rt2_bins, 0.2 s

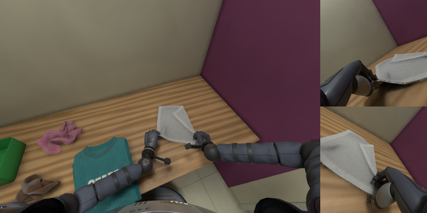R 432 -216 16, 10 5 -99, 99 -13 9, 27, tips 14 26 124, 21 68 125, 4 68 125, -13 69 122, -27 71 109. L 469 13 40, 60 -20 -78, -79 2 -61, 0, tips 17 -39 124, 22 -52 126, 3 -45 124, -12 -47 122, -28 -48 109. Base. Head 0 52. Camera 124 0 752, 62 0 -78, 0 -100 0

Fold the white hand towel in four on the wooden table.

0 128 128 129 128 128 128 180 129 128 128 128 128 128 128 128 128 128 128 128 128 128 128 128 128 128 128 128 128 255 128 128 128 128 128 128 128 128 128 128 128 128 128 128 128 128 128 128 128 128
